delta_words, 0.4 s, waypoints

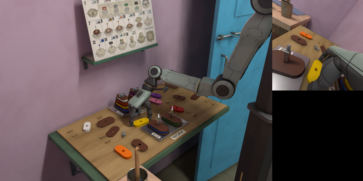R 8 747 1094, 5 99 -9, -86 0 -51, 60, tips 20 1 149, 20 107 150, 8 52 86, -13 48 76. Base. Camera 777, -1 46 89, 100 2 0

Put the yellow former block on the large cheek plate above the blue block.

R right 3 up 35 near 3 tipaway 0 close 15t501526500i502477500m500500494r500501495 B501500500
